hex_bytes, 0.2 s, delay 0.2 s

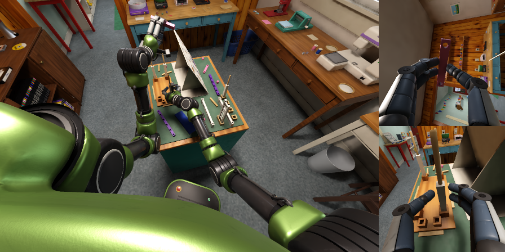R -115 602 611, -21 31 93, 97 0 23, 26, tips 0 -22 146, 12 21 147, -12 21 147. L -113 269 629, 35 -33 88, -7 92 38, 12, tips 0 16 145, 12 -13 146, -12 -13 146. Base. Camera 735, 0 87 49, 100 0 0

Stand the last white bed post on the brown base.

8B59B46FE85677582ABAD8008008008008008008008008007FF7FD7FD800800800FFF800800800800800800800800800800800800
